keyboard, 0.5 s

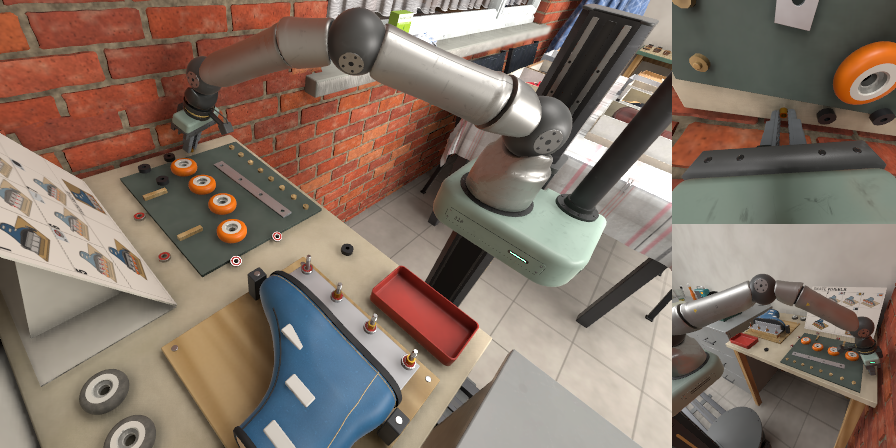R -322 508 778, -34 93 16, -42 0 -91, 11. Base. Camera 526, 10 69 72, 99 -14 0

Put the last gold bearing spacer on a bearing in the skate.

> d5 r28 s6 e1 x11
